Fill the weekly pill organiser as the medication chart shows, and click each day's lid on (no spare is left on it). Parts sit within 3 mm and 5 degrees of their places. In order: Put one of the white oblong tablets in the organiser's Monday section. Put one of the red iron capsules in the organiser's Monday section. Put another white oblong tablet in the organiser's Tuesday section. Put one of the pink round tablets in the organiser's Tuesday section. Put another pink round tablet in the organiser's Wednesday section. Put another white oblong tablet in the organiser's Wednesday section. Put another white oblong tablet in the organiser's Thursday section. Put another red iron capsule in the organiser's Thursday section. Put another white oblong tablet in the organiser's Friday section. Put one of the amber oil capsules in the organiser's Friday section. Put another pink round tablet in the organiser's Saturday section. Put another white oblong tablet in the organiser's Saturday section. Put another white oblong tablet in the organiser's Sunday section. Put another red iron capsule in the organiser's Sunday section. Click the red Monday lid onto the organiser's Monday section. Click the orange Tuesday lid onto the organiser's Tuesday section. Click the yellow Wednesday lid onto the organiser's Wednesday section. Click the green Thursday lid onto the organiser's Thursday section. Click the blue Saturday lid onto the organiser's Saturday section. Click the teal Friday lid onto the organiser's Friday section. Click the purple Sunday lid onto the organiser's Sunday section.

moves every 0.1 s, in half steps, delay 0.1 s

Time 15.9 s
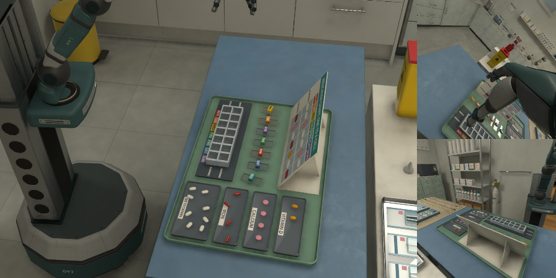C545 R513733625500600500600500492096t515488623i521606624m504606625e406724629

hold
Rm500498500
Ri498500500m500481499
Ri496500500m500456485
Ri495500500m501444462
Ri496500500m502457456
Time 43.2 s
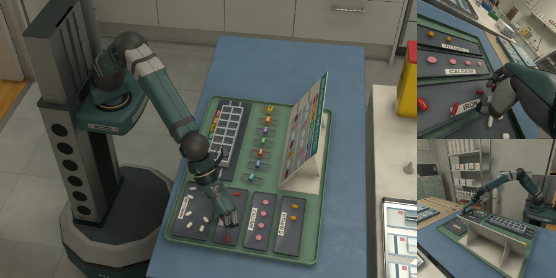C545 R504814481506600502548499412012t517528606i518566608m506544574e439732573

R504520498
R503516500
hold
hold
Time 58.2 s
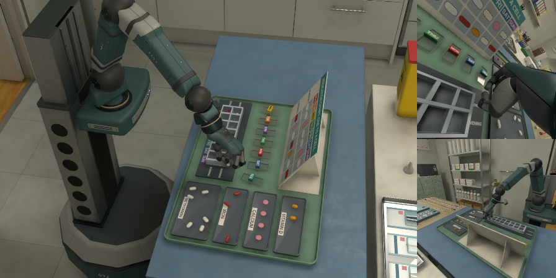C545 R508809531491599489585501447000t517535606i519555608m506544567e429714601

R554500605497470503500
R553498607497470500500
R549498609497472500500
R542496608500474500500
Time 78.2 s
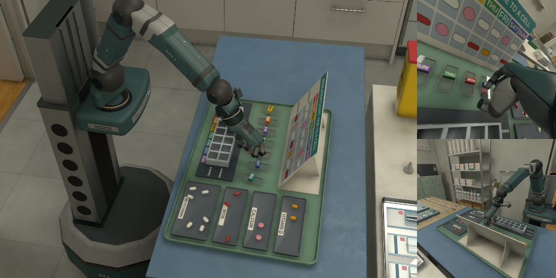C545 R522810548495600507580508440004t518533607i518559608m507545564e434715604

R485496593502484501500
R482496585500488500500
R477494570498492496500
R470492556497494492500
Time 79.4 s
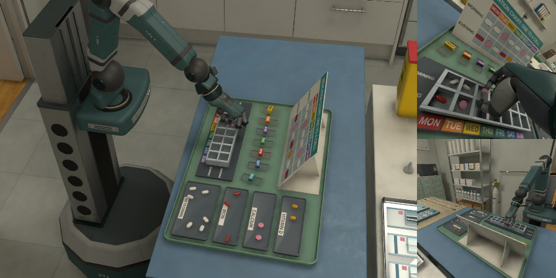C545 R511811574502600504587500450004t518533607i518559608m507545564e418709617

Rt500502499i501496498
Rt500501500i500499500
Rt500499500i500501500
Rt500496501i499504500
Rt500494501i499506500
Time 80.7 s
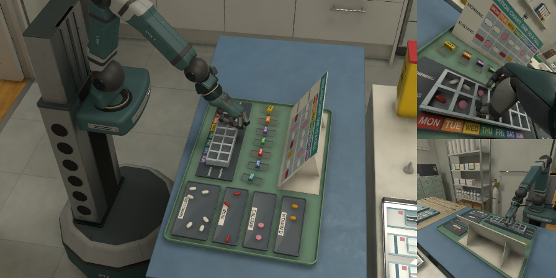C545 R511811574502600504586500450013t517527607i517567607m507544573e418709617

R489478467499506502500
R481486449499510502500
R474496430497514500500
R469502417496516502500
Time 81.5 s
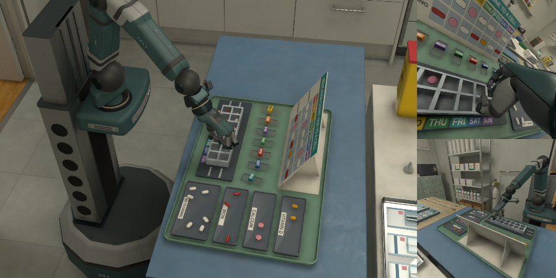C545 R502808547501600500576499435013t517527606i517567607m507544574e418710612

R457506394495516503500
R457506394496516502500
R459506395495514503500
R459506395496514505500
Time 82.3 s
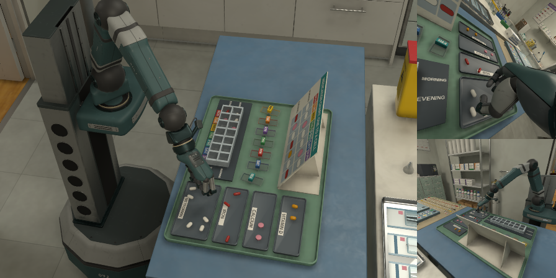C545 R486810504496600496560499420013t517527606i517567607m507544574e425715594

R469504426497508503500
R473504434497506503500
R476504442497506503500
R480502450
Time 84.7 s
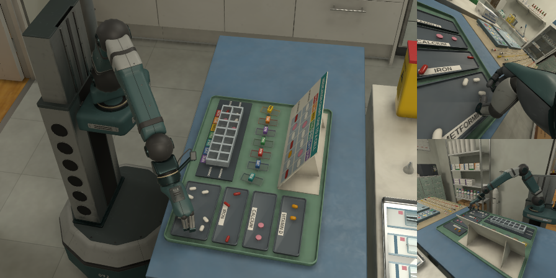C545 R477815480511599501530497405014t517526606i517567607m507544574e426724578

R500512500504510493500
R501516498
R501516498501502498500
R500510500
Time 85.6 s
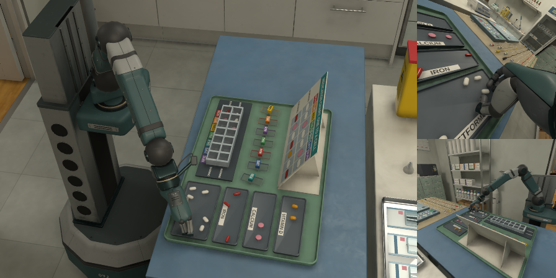C545 R477818480516599502522499402014t517527606i517567607m507544574e427725577

hold
Ri500495500
Rt500502500
Rt500498500i500495500
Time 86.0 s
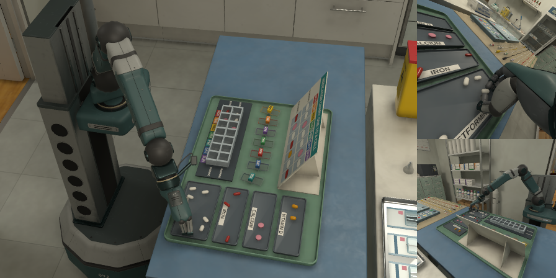C545 R477818480516599502522499402006t517531606i518560608m507544574e427725577

Rt500497500i500495500
Ri500495500
Ri500495500
Ri501495500
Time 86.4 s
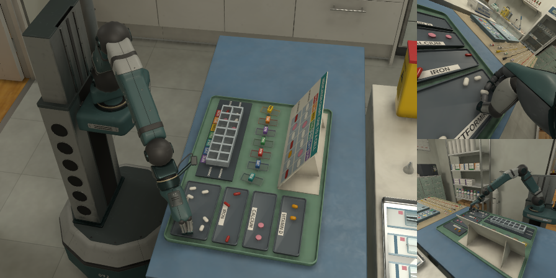C545 R477818480516599502522499402005t517529606i519555608m507544574e427725577

Rt500502500i500499499
Rt501504499i501498498m500500497
hold
R501498498i500498499m500500497
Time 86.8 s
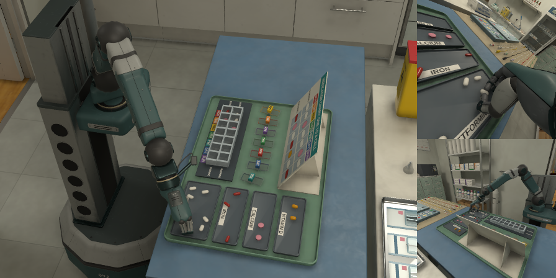C545 R477818480516599502522499402003t518531606i519553607m507544573e427725577

R500496500m500500497
R500492500i500498500m500500497
R500486500t499502499m500500497
R500480500i500497499m500500497
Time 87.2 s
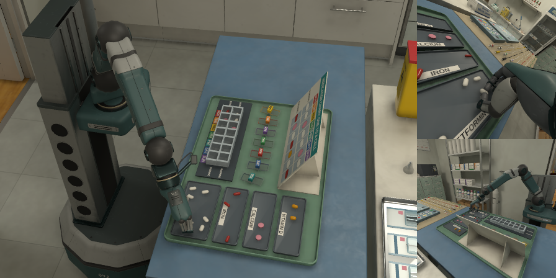C545 R478817480516599502522499402002t518532606i519553607m507544569e427725577

R500476500
R500472500
R500476500t500501499i501498499
Rm500500501
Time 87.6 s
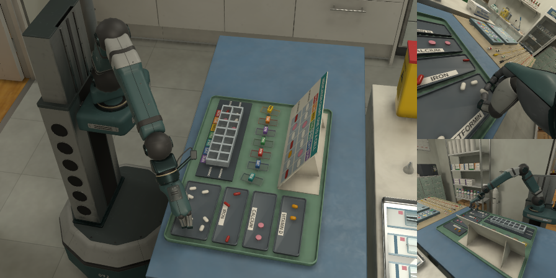C545 R478812480516599502522498402001t518532606i519553608m507544567e426723579

hold
Ri500498499
hold
R502500510
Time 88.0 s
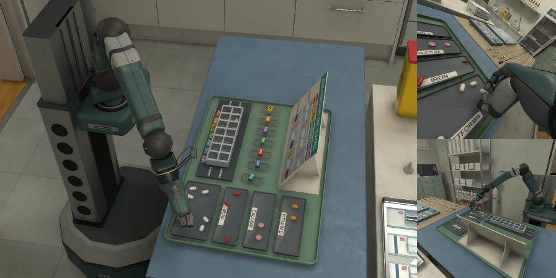C545 R478811480516599502522499402001t518532606i519553608m507544568e426723579

R505500528498496499500
R507498546497494500500
R508496558497492500500
R512498571497490500500
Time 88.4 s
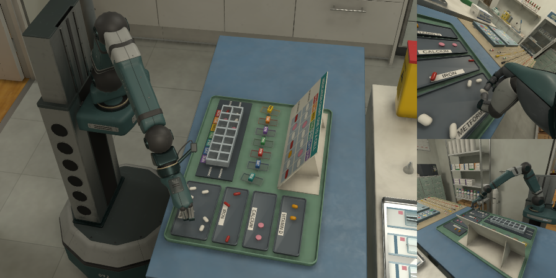C545 R479811487516599501525497403001t518532606i519553608m507544568e425721583

R513498586496488502500
R515498595496486502500
R517498602494484500500
R517498605494482500500
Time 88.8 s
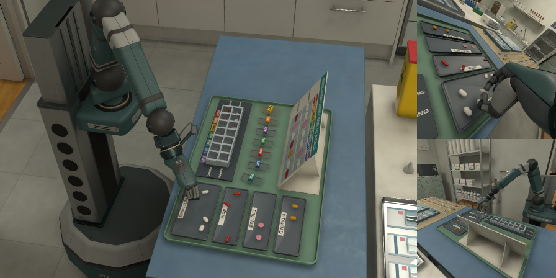C545 R481811505516599499534494406001t518532606i519553608m507544568e422715594

R519498606497482500500
R520498605497480500500t499502499i500497499m500500499
R520498608497478500500t500503498
R519498609497478500500m500500498
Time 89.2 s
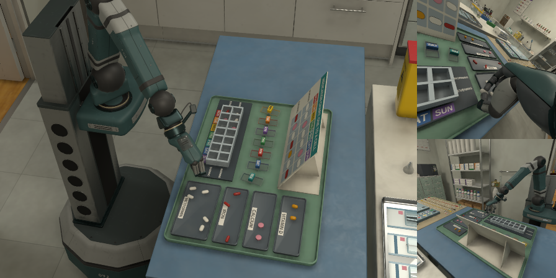C545 R484810527516599498547490412001t518532607i519553608m507544567e417710607

R520498608496476499500m500500498
R520498608496476499500
R522498606497474500500
R523498602499474502500
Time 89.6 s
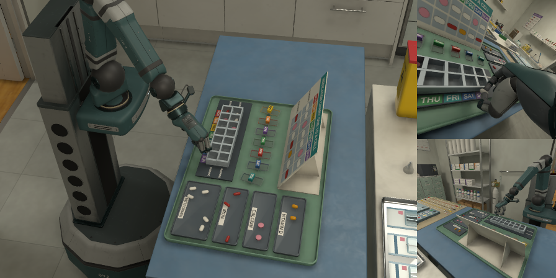C545 R487810549517598497561487422001t518533607i519553608m507544565e409708619

R525498596500476500500
R527496587503478500500
R531494577504480501500
R538494563507484504500
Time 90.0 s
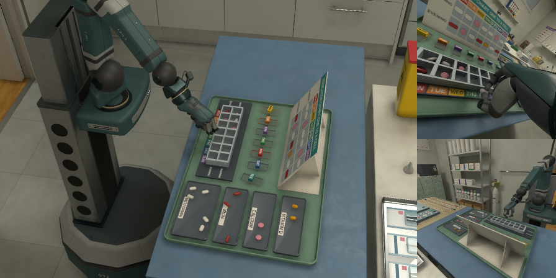C545 R492809568517599499574487434001t518533607i519553608m507544565e402708625

R547492541512490508500
R548496524515496510500
R544504514513500509500
R530512508509502505500
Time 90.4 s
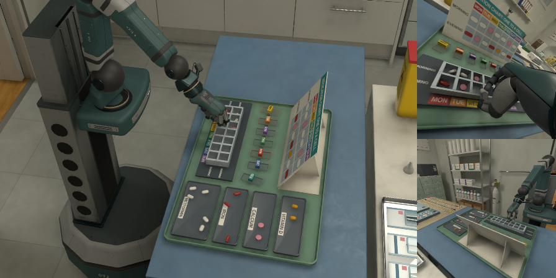C545 R500808575511599508578496437001t518533607i519553608m507544565e405708623

R516516503t499501499i500498499
R506514502502500501500m500500501
R502506501m500500502
hold
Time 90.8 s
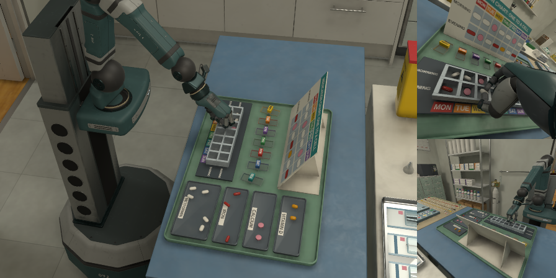C545 R503811576509599511578500437001t517533607i519553608m507544566e411708620

hold
Rt500500499i500499499
Rt501500500i500499500m500500499
Rt500498500i500502500
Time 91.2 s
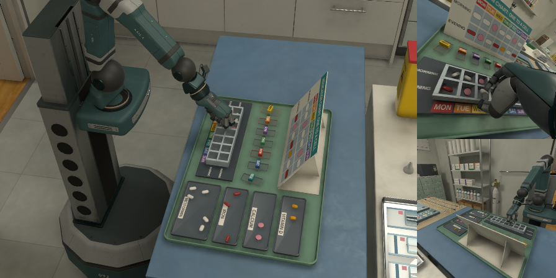C545 R503811576509599511578500437001t517533607i519553608m507544567e411708620

Rt500496501i500505500
Rt499492499i498514499m500500502
Rt499494500i498511500m500499505
Rt500499500i499507500m499500506
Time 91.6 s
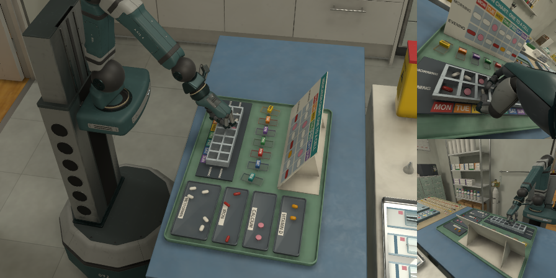C545 R503811576509599511578500437013t517526606i518564608m507544568e411708620

Rt500502500m499500505
Rm499500503
Rm500500502
R498492496
R495478490500502500500
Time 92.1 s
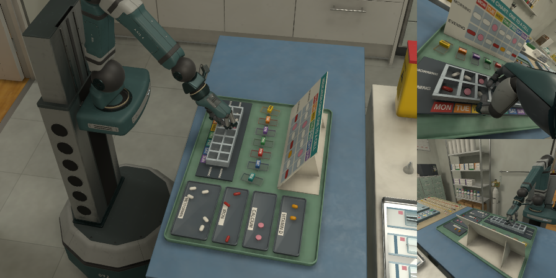C545 R503811576509599511578500437012t517528606i518566608m506543573e411708620

R490474475500506500500m500500501
R483482456500512500500
R474494438500516500500
R468502421499520502500
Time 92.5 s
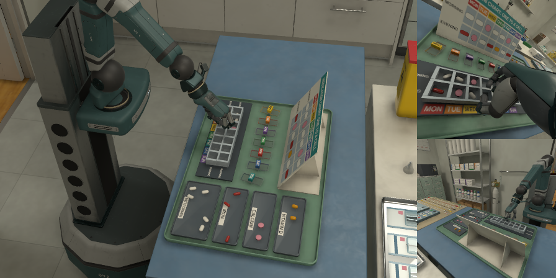C545 R501807571509599510575500433012t517528606i518566608m506543574e409708621

R460506409497522500500
R456508401497524500500
R455508397497524500500
R454506394499524502500
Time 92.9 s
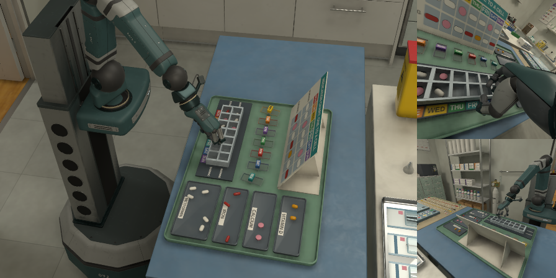C545 R493808551511599508562499421012t517528606i518566608m506543574e412709617

R455508400499522502500
R457508407496518502500
R460506415496516502500
R463504423499514502500
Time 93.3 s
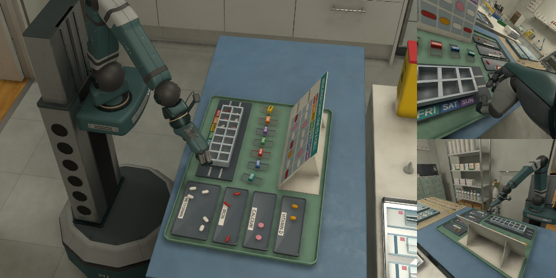C545 R485810531511599505549499413012t517528606i518566608m506543574e416710609

R470504434499512502500
R473504442497510500500
R478504452497508500500
R480504462499506502500
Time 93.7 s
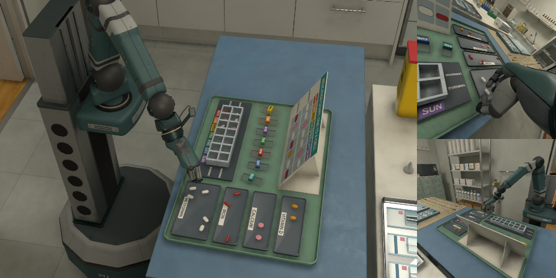C545 R480810519511599503542499409012t517528606i518566608m506543574e418711604

R485502474500504500500
hold
hold
hold
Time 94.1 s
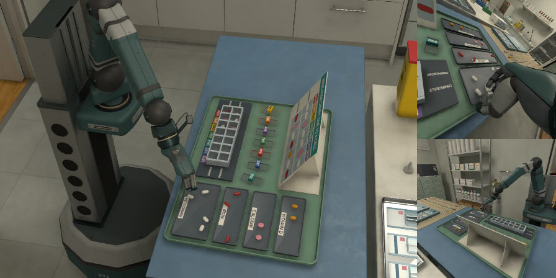C545 R477811514510599503539499408012t517528606i518566608m506543574e419712601

R498500499500500500500
hold
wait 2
R507508498500504497500
R512518495502506494500
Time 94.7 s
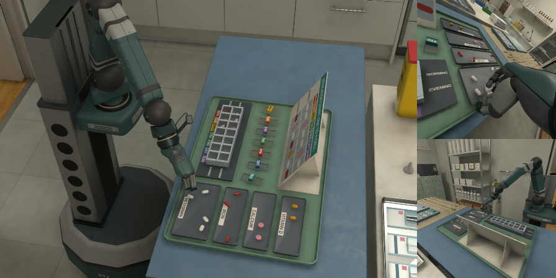C545 R477812514511599503539498408012t517528606i518566608m506543574e419712601

R512526495502508494500
R510526495502506494500
R507522498501504496500
R506518500
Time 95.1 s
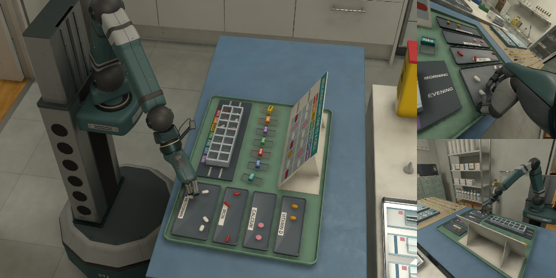C545 R479816513515599504535498406012t517528606i518566608m506543574e421713598

R503510500
R500504500
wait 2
Rt501505500i501495500
hold
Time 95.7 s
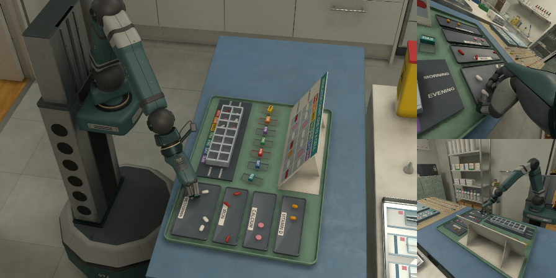C545 R480818513515599504534498406012t517528606i518566608m506543574e422714597

Ri500495500
Ri500495500
Rt500502500i500495500
Rt500498500i501494500
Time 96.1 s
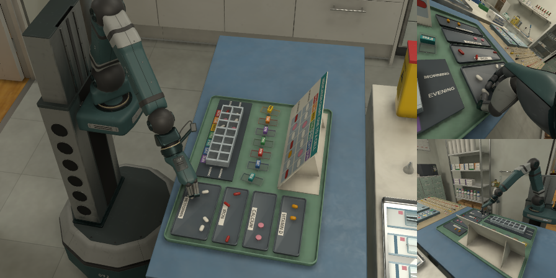C545 R480818513515599504534498406004t518533607i518559608m506543574e422714597

Rt500497500i501494500
R500500500i501494500
Rt500501500i500499499
Rt500505499i500499498m500500498
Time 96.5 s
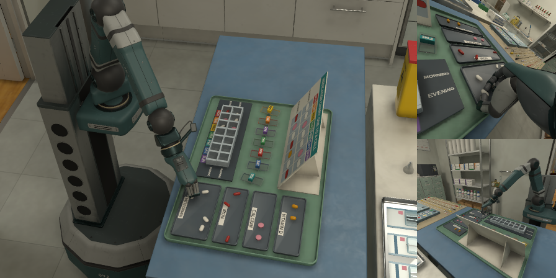C545 R480818513515599504534498406003t518530607i519553609m506543574e422714597

R500498500t500505498m500500497
R500492500t500505498i500497498
R500486500m500500497
R500480500i501496499m500500497
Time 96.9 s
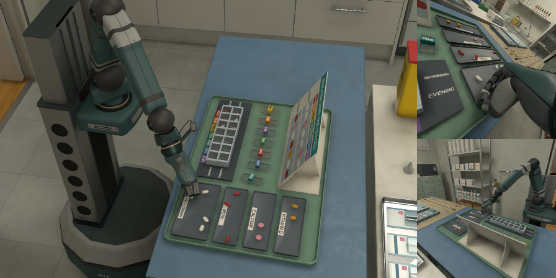C545 R480817513515599504534498406000t518534606i519554608m506543572e422714597

R500476500m500500497
R500472500m500500497
R500476500
R500486500i500497498m500500497
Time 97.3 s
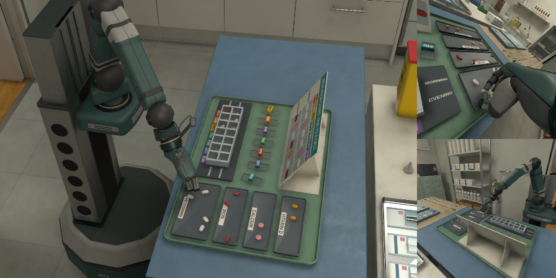C545 R480812513515599504534498406000t518534607i519554608m506544568e420713599

hold
hold
R518498500506500500500m500501498
R540496503511502499500
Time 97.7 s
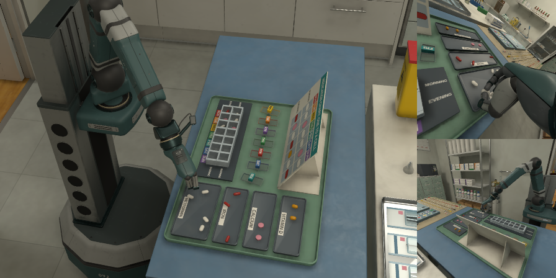C545 R480811513515599504534499406000t518534607i519554608m506544566e420712600

R557496507513500498500
R568494517511496499500
R576494534508492499500
R580496554504488498500
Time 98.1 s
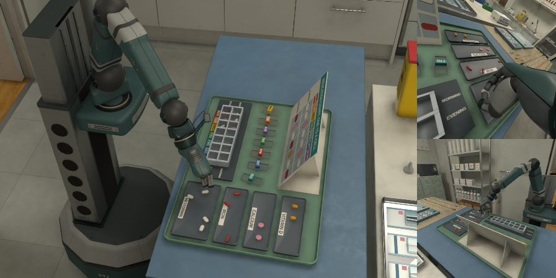C545 R495810517515598514536507407000t518534607i519554608m506545564e425715597

R577496573498480496500
R571498586493476496500
R562500596488472492500
R554500603485470493500
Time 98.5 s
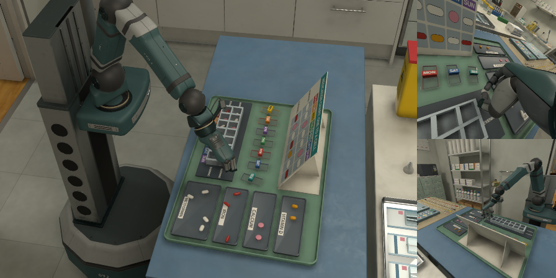C545 R508809531516598513549504413000t518534607i519554608m506545564e427714600

R547498602485468493500
R539500598487470494500
R523500592491474498500
R509496584496480499500
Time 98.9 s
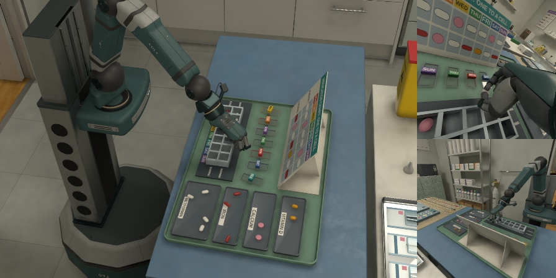C545 R516809551518598506567492426000t518534607i519554608m506545564e425712608

R489494567502488504500
R474494549505494510500
R471500533506496511500
R475508526506498508500
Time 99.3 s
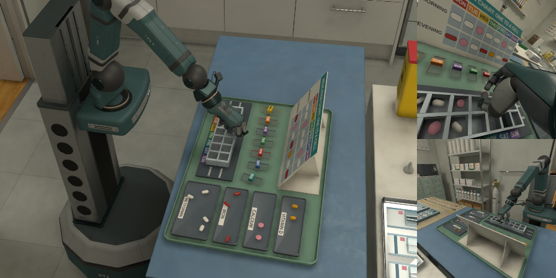C545 R513808563514599508573496432000t518534607i519554608m506545564e420710614

R484514515505500507500
R493516508
R499512502
hold
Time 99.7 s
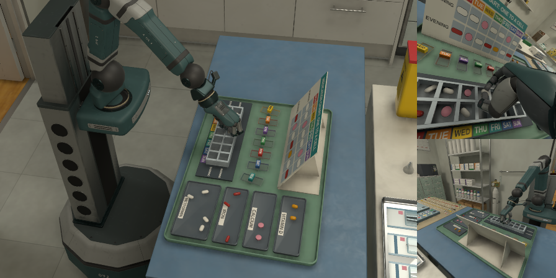C545 R510811566510599511574500432000t518534607i519554608m506545564e418710615

hold
Ri500498500
Rt500501499i500499500
Rt500499500i500501500
Rt500496501i500503499
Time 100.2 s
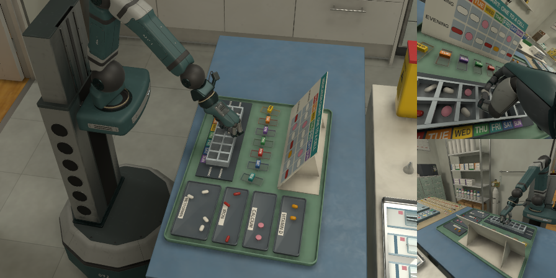C545 R510811566510599511574500432000t518534607i519554608m506545564e419710615

Rt500494501i499505499
Rt499491500i498512500m500499504
Rt500496499m500500506
Ri499507500m500500506
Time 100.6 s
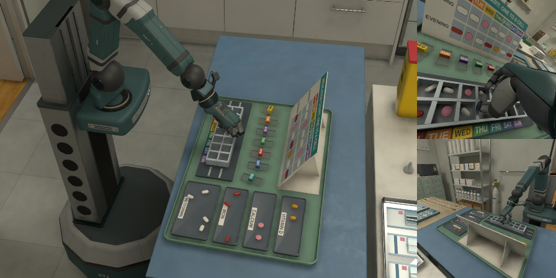C545 R510811566510599511574500432012t518527607i518562608m506544566e419710615

Rm500500506
Rt500501500
Rm500500503
Rm500500502
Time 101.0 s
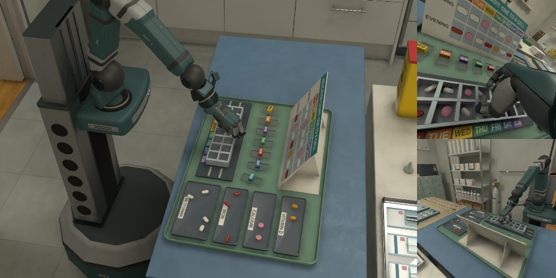C545 R510811566510599511574500432014t518527606i517567608m506544572e419710615

R501496498
R501484493
R499474483497502500500
R499478462496502502500
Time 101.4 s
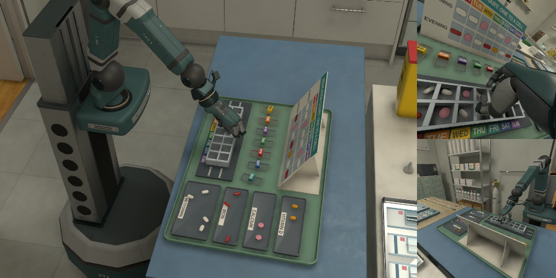C545 R510808564510599510573500432014t518527607i517567608m506544574e418709615

R500490439495504503500
R501502419493504505500
R502506406493504505500
R501508395492504506500
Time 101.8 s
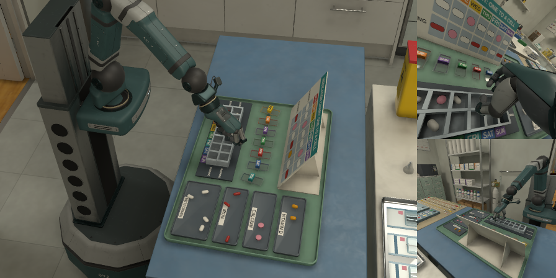C545 R510807551508600506572499430014t518527607i517567608m506544574e421710612

R499510391492504506500
R498508395492504506500
R497506402492502506500
R498506411493500505500
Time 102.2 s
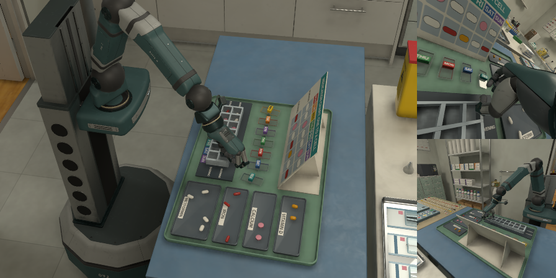C545 R510809527502600501570499428013t518527607i517567608m506544574e430715599

R499508422493500505500
R500506433495500503500
R499504443495500503500
R498502453
